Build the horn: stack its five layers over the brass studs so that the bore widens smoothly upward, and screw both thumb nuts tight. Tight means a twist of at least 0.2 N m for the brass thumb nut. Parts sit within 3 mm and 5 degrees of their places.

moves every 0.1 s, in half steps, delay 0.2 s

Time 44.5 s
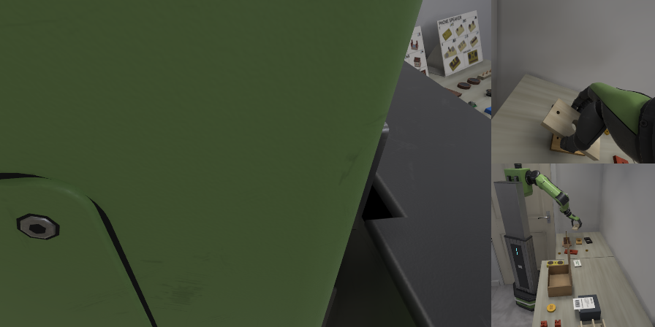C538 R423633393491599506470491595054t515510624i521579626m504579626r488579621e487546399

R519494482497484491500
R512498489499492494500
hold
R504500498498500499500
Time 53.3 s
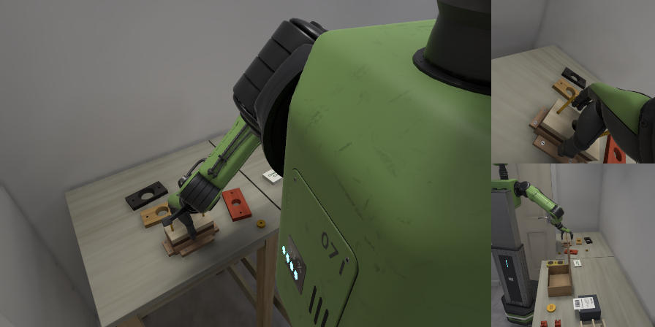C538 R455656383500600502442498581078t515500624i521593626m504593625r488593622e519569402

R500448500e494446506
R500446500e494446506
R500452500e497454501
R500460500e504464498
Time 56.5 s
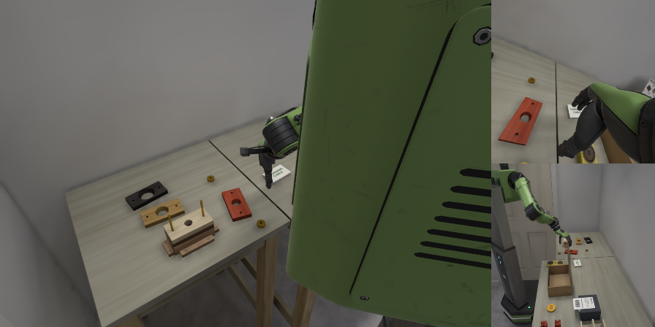C538 R509637415501600506494495600079t515499624i521594626m504594625r488594622e575556396

R437454555517530497500
R446452560514532497500
R454452563511532498500
R458452563508532498500
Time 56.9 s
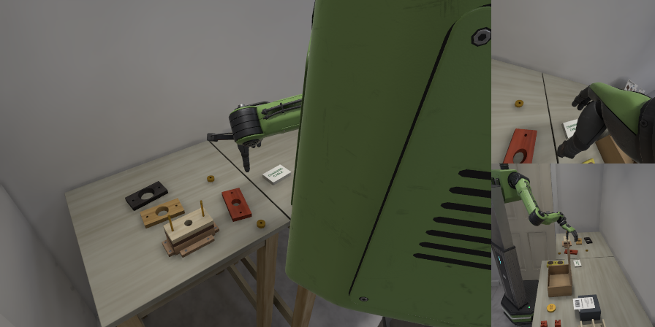C538 R496628427506598516515483597080t515499624i521594626m504594625r488594622e562569394

R462454561506532499500
R466460554503534499500
R472476542497534501500
R478494526493532503500
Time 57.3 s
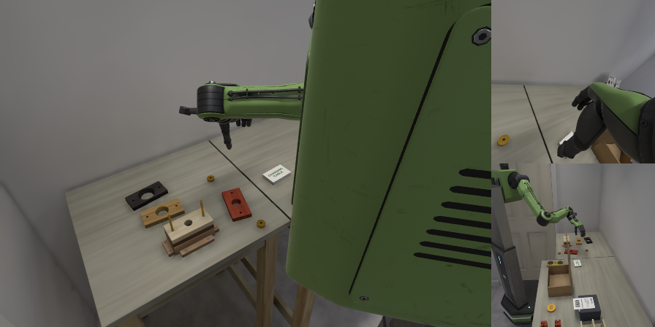C538 R487619440512598518539479590080t515499624i521594626m504594625r488594622e545574396

R486514507492532504500
R493530493493532507500
R499546480494532508500
R504558469494532508500
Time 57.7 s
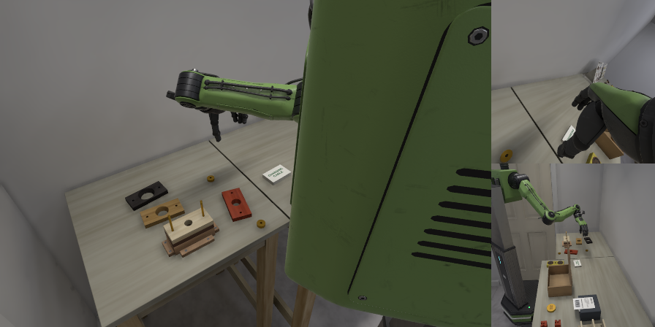C538 R483621442512599509561486578080t515499624i521594626m504594625r488594622e533577394

R508570459497532508500
R509576451499532509500
R512578446500532507500
R513578444498530506500
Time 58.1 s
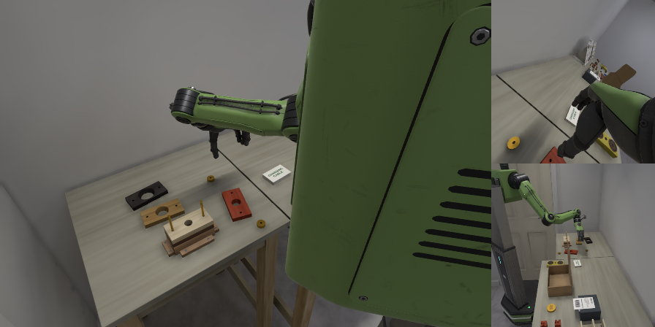C538 R484636433507600504579492561080t515499624i521594626m504594625r488594622e529583387

R514578442499530504500
R513574444501530506500
R509560453502524504500
R506542466501516503500
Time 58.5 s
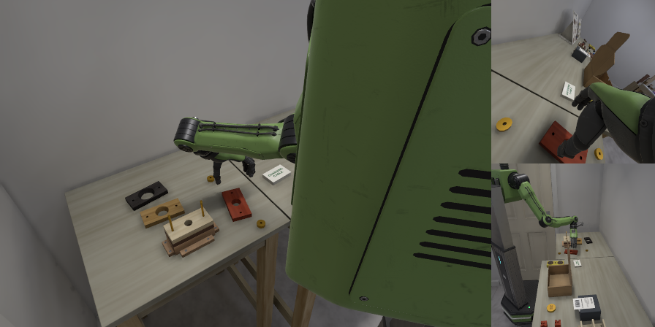C538 R487653421504600503591495541080t515499624i521594626m504594625r488594622e526589377

R503522481
R502508494500502500500
hold
hold
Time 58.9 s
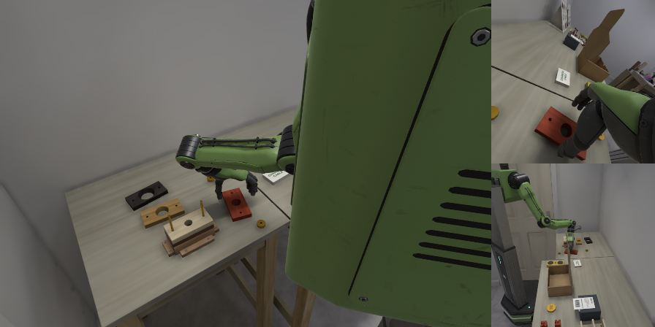C538 R488659416503600503594496534080t515499624i521594626m504594625r488594622e526591374

R500510500t500504500i500498500m500497500r500497500
R501522498499500502500i500497500
R501530498498502503500t500502500i500501500m499500500
R500534500t500507501i500497500m500498500
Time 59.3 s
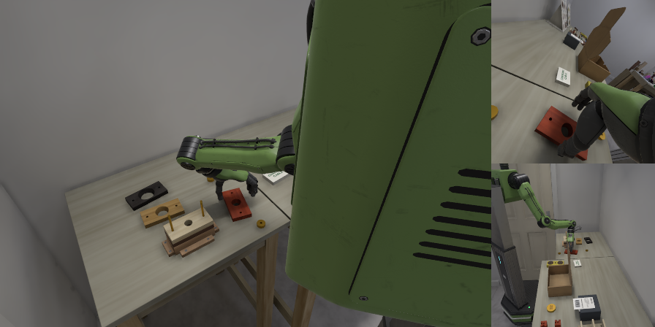C538 R488662416502600502594497534075t515502624i521592626m504592625r488592622e525591374

R500532500496500502500t500501500i500498500m500499500
R498524499t500504500i500499500
R498516499499500502500t500497500i500500499
R500510500
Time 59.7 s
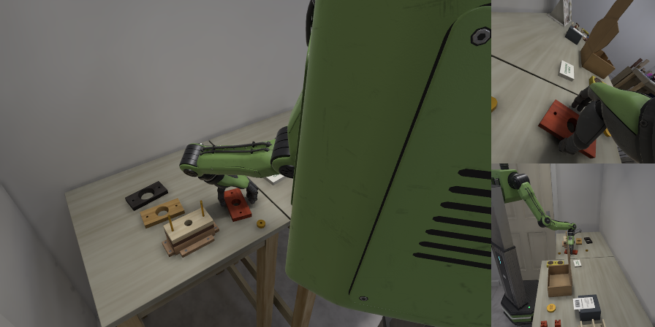C538 R488668416501600500594499533070t515505625i521591626m504591625r488591622e522591373

Rt500497500
hold
Rt500502499i500494500m500496500r500497500
Rt500510499i500487500m500488500r500489500
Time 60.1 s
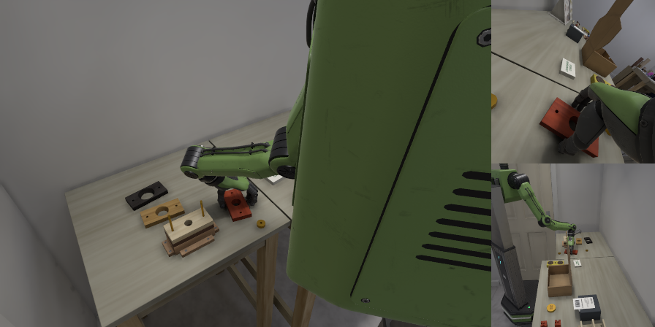C538 R488669416500600500594499533072t515503625i521590625m504590625r488591622e522591373

Rt500511500i500493500r500489500
Rt500506500i500494500m500490500r500495500
Rt500500501i500500501r500496500
Rt500510500i500494500m500499500r500495500
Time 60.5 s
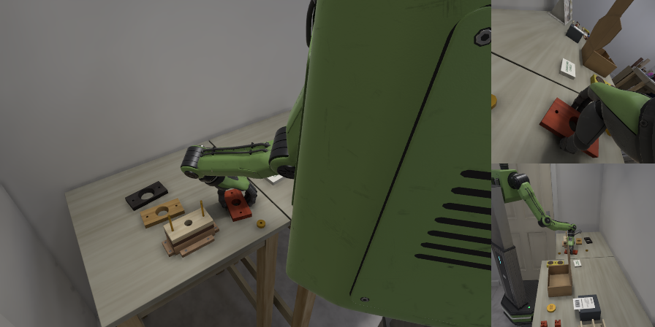C538 R489669416500600500594499533057t515509624i521581625m504581625r488582622e522591373

Rt501520498i500489499m500496499
Rt502529495i500484498m500494499r500496499
hold
Rt501528495i499483498m500492499
hold
